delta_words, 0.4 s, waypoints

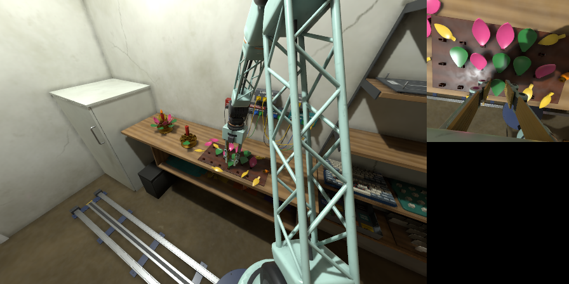R 114 627 649, -2 100 -4, 88 0 -48, 41. Base. Head -20 37. Camera 682, 0 60 80, 100 0 0

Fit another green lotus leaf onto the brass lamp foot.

R left 7 up 28 away 4 ccw 1 close 2 B500500500
